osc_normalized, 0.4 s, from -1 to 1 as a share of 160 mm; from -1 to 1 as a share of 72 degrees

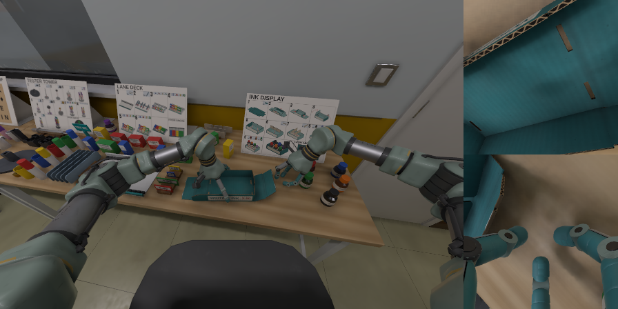R 513 -216 883, 0 42 -91, 0 -91 -42, 29, tips 0 -23 147, 20 11 146, -20 11 146. L 489 58 866, 0 -16 -99, 0 99 -16, 142, tips 0 88 143, 72 -42 145, -74 -43 144. Base. Head 0 44. Camera 107 -2 1414, 72 0 -69, 0 -100 0

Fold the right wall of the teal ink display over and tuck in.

[-0.001, 0.095, 0.023, 0.028, 0.001, -0.007, 0.58, 0.000, 0.000, 0.000, 0.000, 0.000, 0.000, 0.000, 0.000, 0.000, 0.000, 0.000, 0.000, 0.000, 0.000, 0.000, -0.96, 0.000, 0.000, 0.000, 0.000, 0.000, 0.000, 0.000, 0.000, 0.000, 0.000, 0.000, 0.000, 0.000, 0.000]
